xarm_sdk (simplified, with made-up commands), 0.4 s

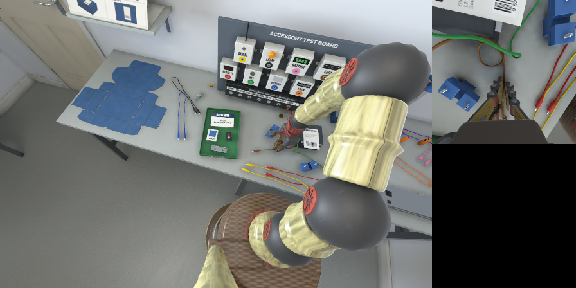R 451 -113 28, 0 1 -100, -99 -14 0, 3. Base. Camera 39 192 914, 43 2 -90, 5 -100 0
arm.set_servo_cartesian([450.8, -113.4, 27.8, 179.9, 0.8, -82.2])
arm.set_gripper_position(18)
base.move(0.0, 0.0, 0.0)

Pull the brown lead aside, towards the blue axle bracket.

arm.set_servo_cartesian([450.8, -117.4, 24.5, 179.8, 0.3, -82.2])
arm.set_gripper_position(0)
